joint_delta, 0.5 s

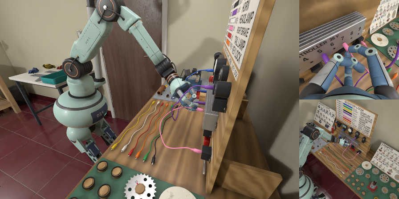R joints -9 31 105 -109 46 -99, 640 -60 1008, 70 -56 -44, -71 -55 -44, 15, tips 0 28 101, 9 1 141, -9 1 142. Torso joints 268. Base. Camera 658 -554 1305, -35 80 -48, 92 38 -4

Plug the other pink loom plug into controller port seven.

R505513478504493489502t500500499i481496487m519498488 B500500500
